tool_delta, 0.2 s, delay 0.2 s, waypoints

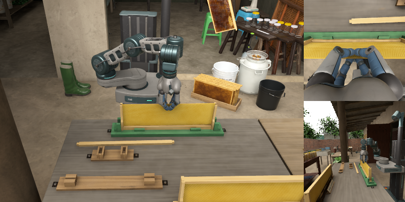R 89 685 1013, 3 100 1, -72 2 69, 4, tips 0 -11 157, 12 0 157, 0 12 157, -12 0 157. Base. Camera 833, 1 54 84, 100 -2 0

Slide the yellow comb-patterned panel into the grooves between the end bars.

R500500509500500500496t499512494i484498491m498483491r517498490 B500500500
